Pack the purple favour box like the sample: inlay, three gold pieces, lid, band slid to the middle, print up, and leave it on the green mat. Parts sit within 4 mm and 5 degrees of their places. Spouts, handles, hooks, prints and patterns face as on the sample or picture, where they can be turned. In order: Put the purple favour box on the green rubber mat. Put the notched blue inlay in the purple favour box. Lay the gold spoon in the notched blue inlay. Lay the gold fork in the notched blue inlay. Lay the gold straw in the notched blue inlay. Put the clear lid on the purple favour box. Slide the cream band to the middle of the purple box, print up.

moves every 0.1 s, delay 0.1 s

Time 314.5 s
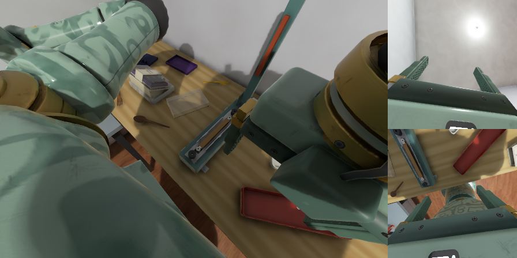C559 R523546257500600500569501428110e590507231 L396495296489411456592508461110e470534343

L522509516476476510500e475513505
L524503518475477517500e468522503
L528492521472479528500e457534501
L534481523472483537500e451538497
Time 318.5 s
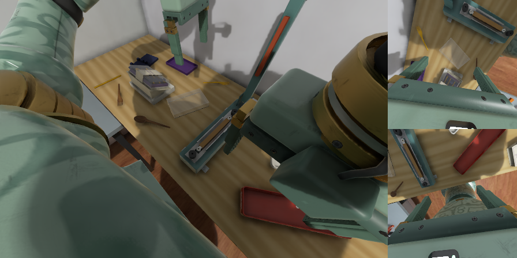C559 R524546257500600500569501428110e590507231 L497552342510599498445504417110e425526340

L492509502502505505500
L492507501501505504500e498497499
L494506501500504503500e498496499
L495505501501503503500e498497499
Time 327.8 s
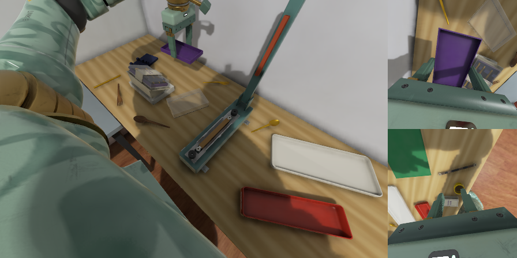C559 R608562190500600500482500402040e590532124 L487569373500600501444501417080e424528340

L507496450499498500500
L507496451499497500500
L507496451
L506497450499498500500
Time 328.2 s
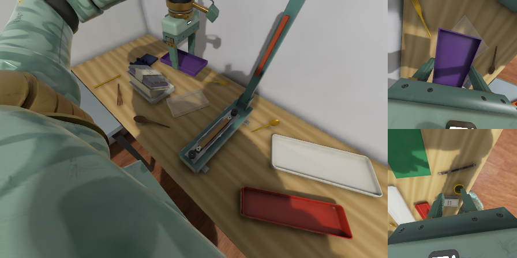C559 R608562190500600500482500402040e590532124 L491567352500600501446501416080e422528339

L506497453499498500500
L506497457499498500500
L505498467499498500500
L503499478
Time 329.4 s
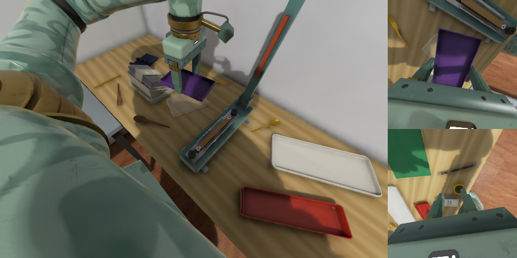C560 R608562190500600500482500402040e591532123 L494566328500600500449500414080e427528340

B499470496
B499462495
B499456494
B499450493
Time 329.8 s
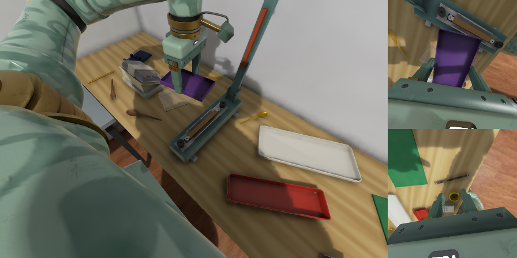C559 R608562190500600500482500402040e592532122 L494566329500600500449500414080e428528339

B499445492
B499441492
B499438492
B499437491
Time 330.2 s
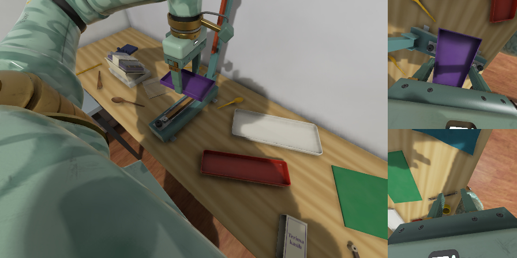C559 R608562190500600500482500402040e592532121 L494566329500600500449500414080e429528339

B499436491
B498437491
B498439491
B499442492
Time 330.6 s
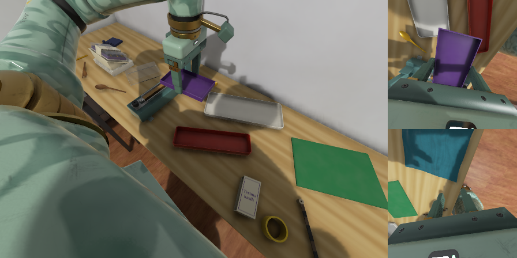C559 R608563190500600500482500402040e592532121 L494566329500600500449500414080e428528339

B499446492
B499452493
B499458494
B499465495
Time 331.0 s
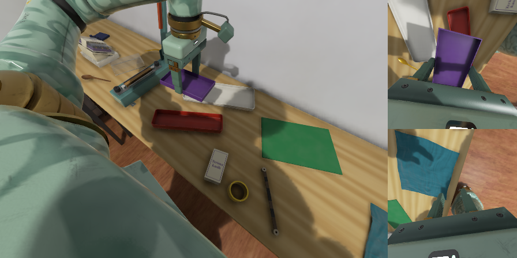C559 R608563190500600500482500402040e591532122 L494566329500600500449500414080e427528340

B500472496
B500481497
B500490499
hold
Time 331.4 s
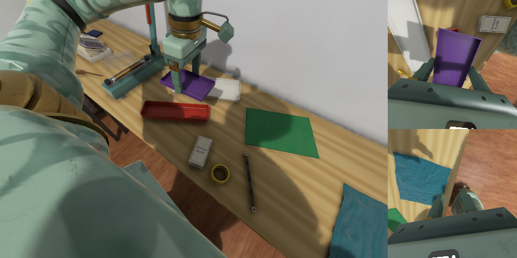C559 R608563190500600500482500402040e590532124 L494566329500600500449500414080e426528341

hold
hold
hold
L508503497500499500500
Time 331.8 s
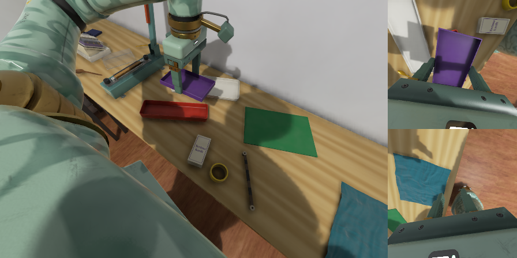C559 R608562190500600500482500402040e590532124 L494566329500600500449500414080e426528341

L518507495500498500500
L529511493500496500500
L537514491500495500500
L542516489501495500500
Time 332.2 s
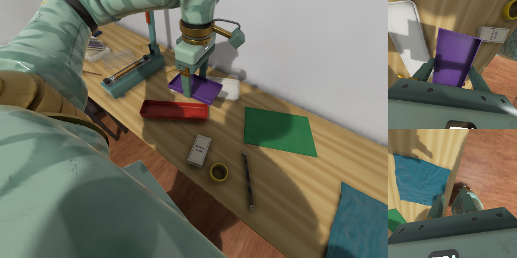C559 R608562190500600500482500402040e590532124 L504570326500600500453500411080e439531344

L545517488501494499500
L545517488500494499500
L545517489500494499500
L545517489500494499500
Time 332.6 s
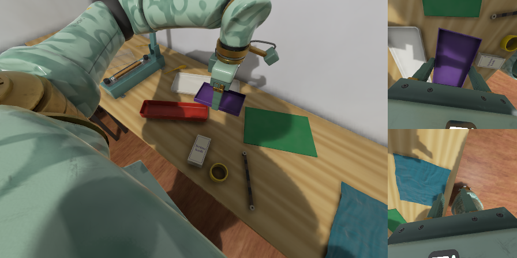C559 R608562190500600500482500402040e590532124 L524577322500600500461500408080e460535345

L544518488500495499500
L544520488501495500500
L543522489501494500500
L537525491500494499500
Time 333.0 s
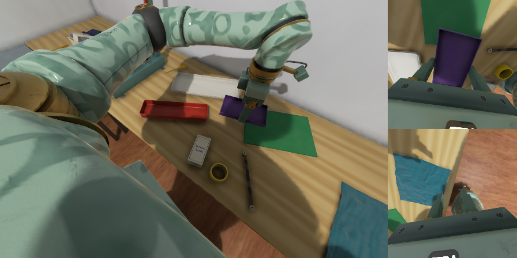C559 R608562190500600500482500402040e590532124 L544586317499600500470500405080e479540340

L531527492500494499500
L522523494501496499500
L514516497501498499500
L506508499
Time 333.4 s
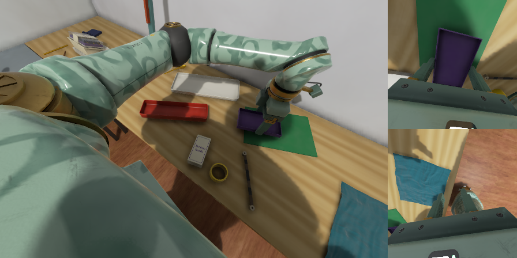C559 R608563190500600500482500402040e590532124 L556597314499600500476500403080e488546334

L501502499500499499500
hold
hold
hold
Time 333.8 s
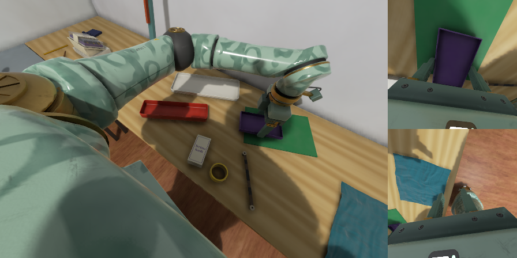C559 R608563190500600500482500402040e590532124 L557598314500600500478500402080e488547334

L499500501
L499501503
L498502504500499499500
L498502504
L499503503500499500500
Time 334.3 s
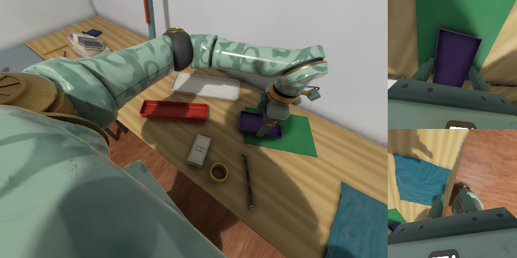C559 R608563190500600500482500402040e590532124 L557599315500600500479500402080e487547335

L499504501
L499504500
L500499500
hold
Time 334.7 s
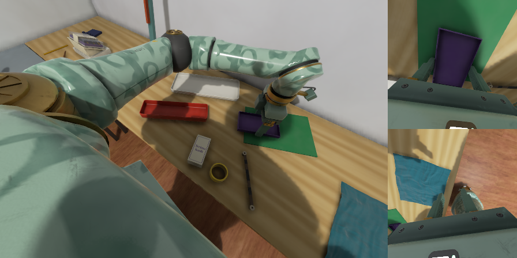C559 R608562190500600500482500402040e590532124 L557600316501600500479500402080e487548335

hold
L499499500
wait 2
L499499500500500500513
hold
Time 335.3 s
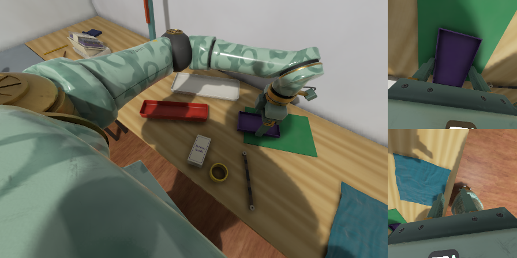C559 R608562190500600500482500402040e590532124 L556600316500600500479500402084e487548335

hold
hold
hold
L500491499
L499481500
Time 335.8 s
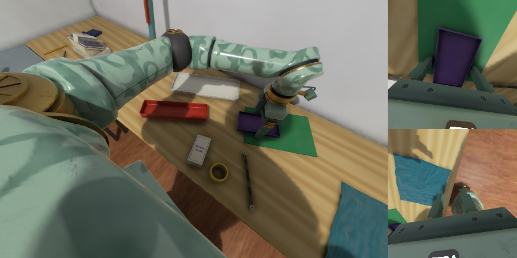C559 R608562190500600500482500402040e590532124 L556599316500600500479500402093e487547335

L491474503
L480472507500499500500
L468475511500498500500
L458481514500498500500
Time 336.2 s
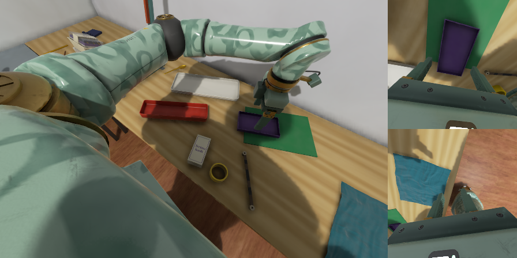C559 R608563190500600500482500402040e590532124 L548587319501600500481500402093e479540340

L453484516500498501500
L452484516500498501500
L453484516500498501500
L452484516499497501500
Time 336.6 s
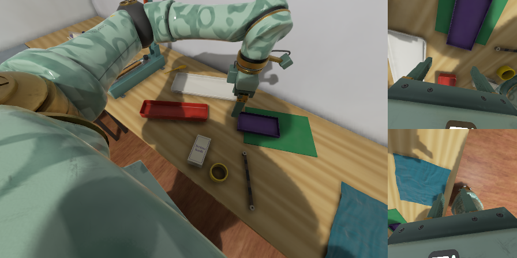C559 R608563190500600500482500402040e590532124 L527580326501600501484501401093e459536345

L452484517
L451484517500498501500
L451483516500498501500
L452483516500498501500
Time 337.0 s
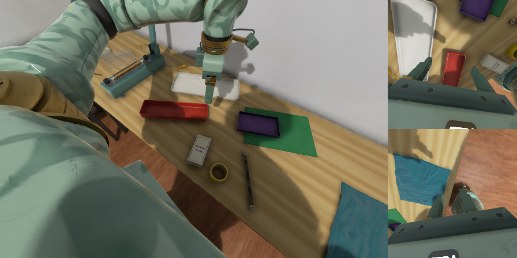C559 R608563190500600500482500402040e590532124 L506573333501600500487500401093e436532344

L453484517500498501500
L453484517500498500500
L453485516500497500500
L456486515
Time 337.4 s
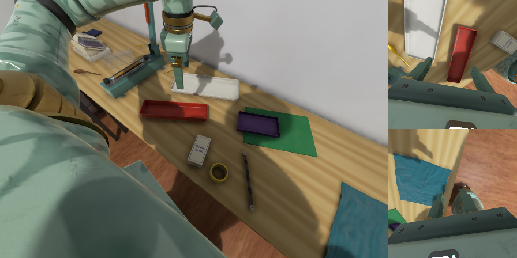C559 R608562190500600500482500402040e590532124 L485567340501600501491501400093e415529336

L465488512500499501500
L476492508500499501500
L487496505500499501500
L495498501
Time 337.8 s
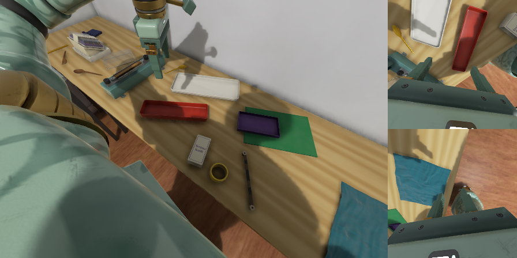C559 R608562190500600500482500402040e590532124 L474563344501600500492500400093e406529331

hold
hold
hold
B500503501
B500511502
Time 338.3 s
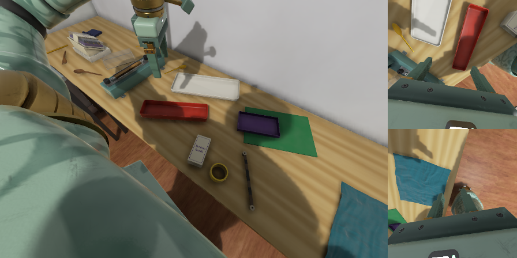C559 R608563190500600500482500402040e590532124 L474563344500600500492500400093e406529331

B500520504
B500528506
B500536508
B501543509
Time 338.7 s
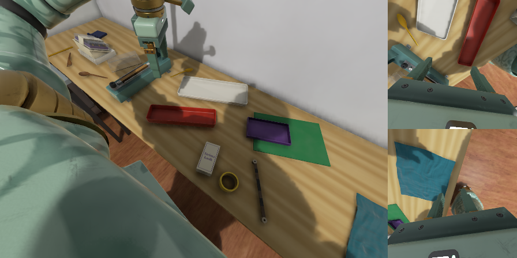C559 R608563190500600500482500402040e590532124 L474563344500600501492501400093e406529331

B501550511
L499500501 B500555512
B500559513
B500563514
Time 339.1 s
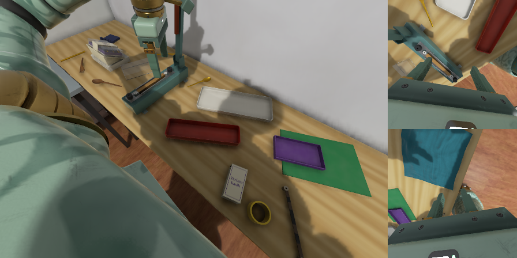C559 R608563190500600500482500402040e590532124 L474563344500600500492500400093e406529331

B500566514
B500567515
B500566515
B500564514
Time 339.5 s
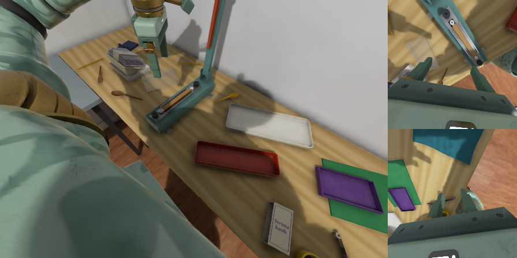C559 R608562190500600500482500402040e590532124 L474563344500600500492500400093e406529331

B500562513
B500558513
B500553512
B500548511
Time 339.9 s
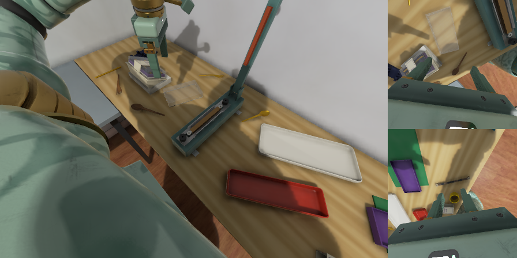C559 R608562190500600500482500402040e590532124 L474563344500600500492500400093e406529331

B500541509
B500533507
B501525505
B501517504
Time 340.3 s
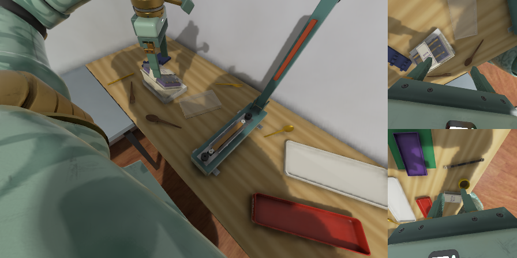C559 R608562190500600500482500402040e590532124 L474563344500600500492500400093e406529331

B500508502
hold
hold
hold
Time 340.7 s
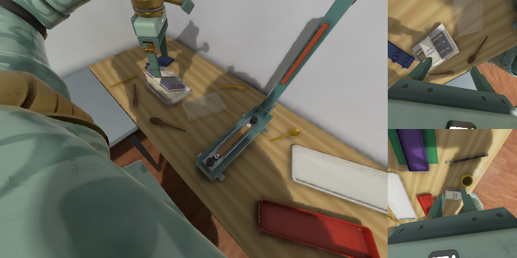C559 R608563190500600500482500402040e590532124 L474563344500600500492500400093e406529331

hold
hold
hold
L492501504500496500500
L484502511500492500500
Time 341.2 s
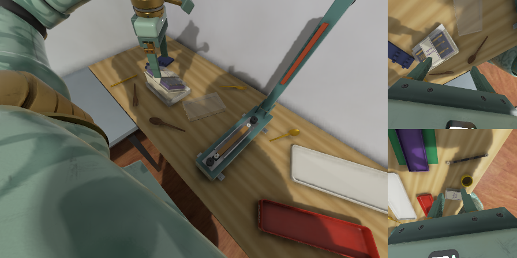C559 R608563190500600500482500402040e590532124 L473563344500600500493500400093e405529330

L478503519500488500500
L476505527500484500500
L477506537500483500500
L480507545501483500500
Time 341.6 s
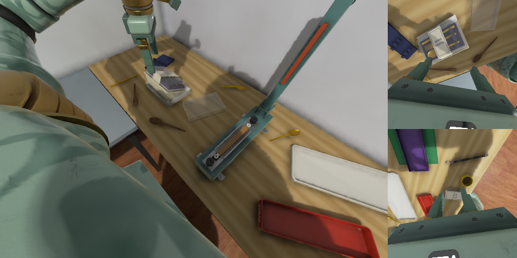C559 R608562190500600500482500402040e590532124 L464565354500600500514500401093e400530326

L483507549501483501500
L485506550501483501500
L488506550501483500500
L490507548501483500500
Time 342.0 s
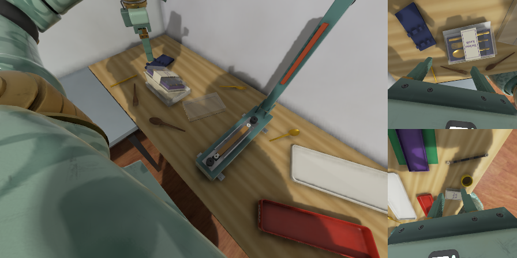C559 R608562190500600500482500402040e590532124 L456568375500600499539499408093e405530330

L495507541501482501500
L500509534501481501500
L503520528502482500500
L505533525502482500500
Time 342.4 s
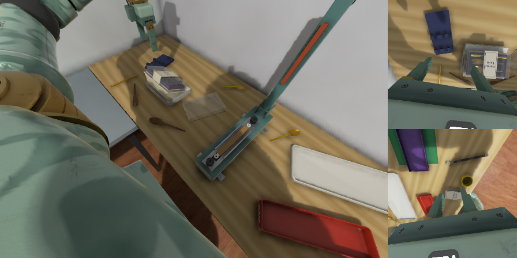C559 R608562190500600500482500402040e590532124 L454572393500600499563499422093e414532336

L505540521501483500500e517507509
L504541517501485500500e515509507
L503533512501488500500
L502523507501492500500
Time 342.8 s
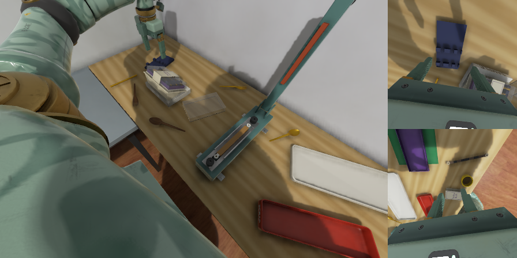C559 R608563190500600500482500402040e590532124 L455589401500600499580500440093e421536339

L502511503501496500500
hold
L500499500
hold
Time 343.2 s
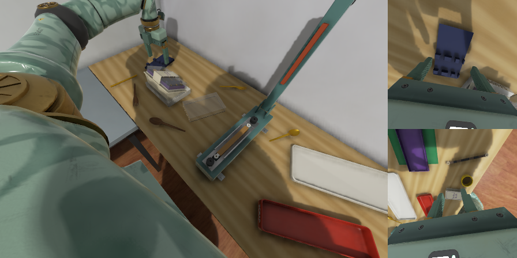C559 R608563190500600500482500402040e590532124 L455594403500600500583500444093e422537339

hold
hold
L499503505500500500497
L498507510
L499511507500500500497
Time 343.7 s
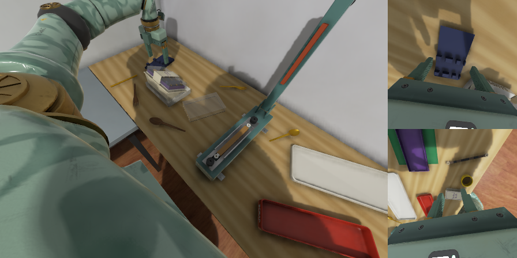C559 R608563190500600500482500402040e590532124 L455595405500600500583500444090e424538340

L499511502
L500506500500500500497
hold
hold
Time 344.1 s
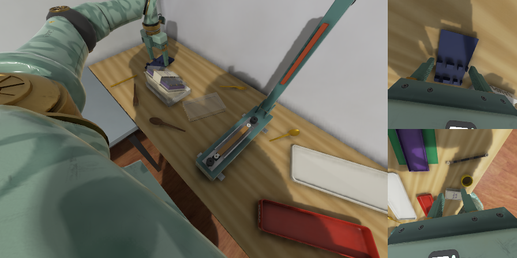C559 R608563190500600500482500402040e590532124 L455599406500600500583500444084e425539341

L499499500501500500497
hold
L500500499500500500497
L500500499
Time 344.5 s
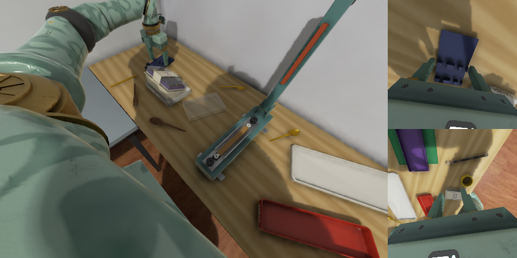C559 R608563190500600500482500402040e590532124 L455599406500600500583500444078e425539340

L500499500500500499497
hold
L499499499500500500497
hold
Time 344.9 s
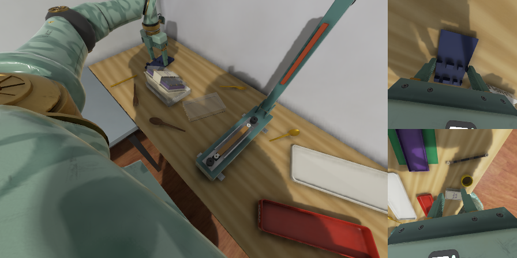C559 R608563190500600500482500402040e590532124 L455599406500600500583500444075e425539340

L500499500500500500497
L500499500500500500497
L500500500500500500497
hold
L500499499500500500497
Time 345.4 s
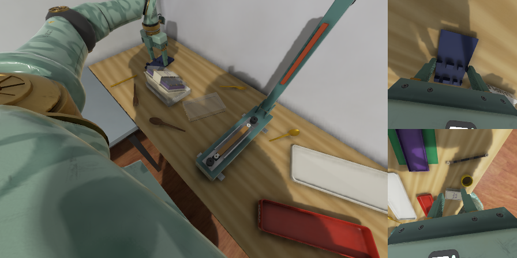C559 R608563190500600500482500402040e590532124 L455599406500600500583500444075e425539340

hold
L500497500
L500489500500501500500
L500479499500502500500
L501468495500506500500
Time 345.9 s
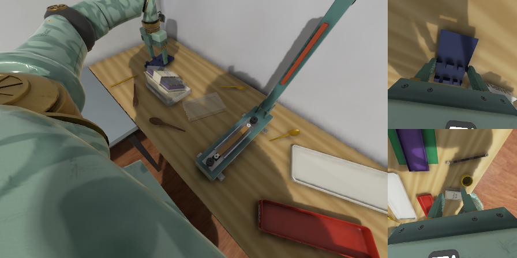C559 R608563190500600500482500402040e590532124 L455594406500600500582500443075e424537340

L504459491500512500500
L507455486500515500500
L509455480499516500500
L512462473499517500500
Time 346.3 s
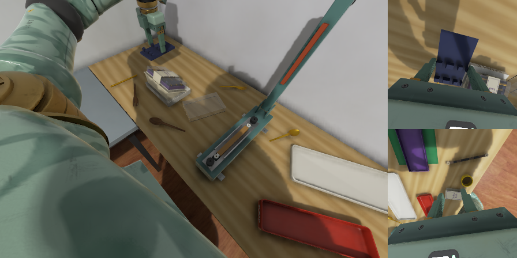C559 R608563190500600500482500402040e590532124 L458575399500600500569500427075e420531339

L516470465500518500500
L518481459499517500500
L520489455499515500500
L521494453499515500500
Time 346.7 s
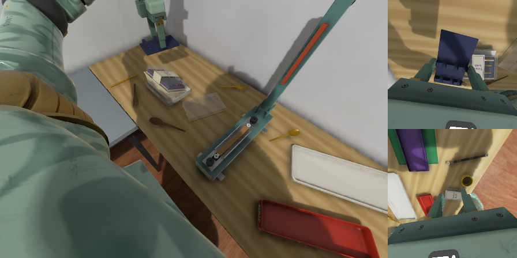C559 R608563190500600500482500402040e590532124 L466566382500600501548501412075e414529336

L521497452499516500500
L521497452499516500500
L521497453498515499500
L521497453498515499500
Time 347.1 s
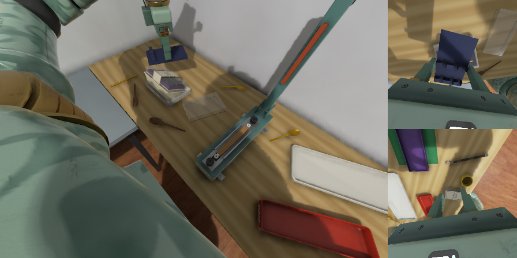C559 R608563190500600500482500402040e590532124 L476565362500600501525501403075e412529335

L522497452499516500500
L522497452499516500500
L521497453499515500500
L520497455499514500500e517494508
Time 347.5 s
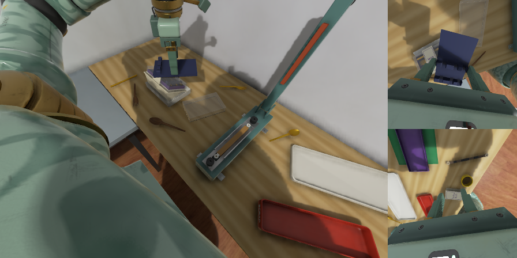C559 R608563190500600500482500402040e590532124 L486563341500600501502501400075e417529338

L519497458499514500500e520496509
L515498467499511500500e518499508
L510499478498507500500e513498505
L505499489e507498502
